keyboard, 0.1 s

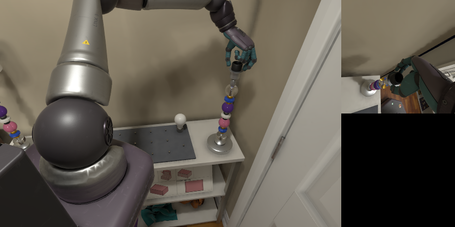R 242 330 680, -1 100 1, 91 2 -42, 43, tips 15 18 124, 24 76 125, 6 76 125, -10 40 65, -21 39 59. Base. Camera 765, 0 64 77, 100 0 0

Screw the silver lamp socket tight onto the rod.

> f1 q11
